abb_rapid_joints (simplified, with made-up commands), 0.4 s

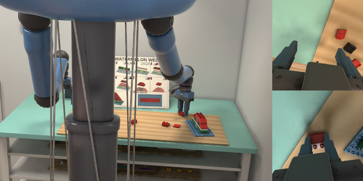R joints 23 41 40 0 -81 29, 606 -439 28, 0 1 -100, -78 -62 0, 31. L joints -3 14 99 0 -113 3, 508 194 112, 0 0 -100, 0 -100 0, 94. Torso joints 725. Base. Camera -1290 -69 767, 95 -6 -31, -5 -100 4
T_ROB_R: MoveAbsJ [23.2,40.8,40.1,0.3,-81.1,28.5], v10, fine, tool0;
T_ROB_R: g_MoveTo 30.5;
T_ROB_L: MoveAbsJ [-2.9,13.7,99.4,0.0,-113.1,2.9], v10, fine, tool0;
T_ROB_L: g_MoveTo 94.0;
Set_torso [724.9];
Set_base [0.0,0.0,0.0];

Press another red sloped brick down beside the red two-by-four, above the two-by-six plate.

T_ROB_R: MoveAbsJ [23.5,39.0,45.3,0.3,-84.5,25.9], v60, fine, tool0;
T_ROB_R: g_MoveTo 0.1;
T_ROB_L: MoveAbsJ [-2.9,13.6,99.5,0.0,-113.1,2.9], v10, fine, tool0;
Set_base [-0.1,-0.1,0.0];
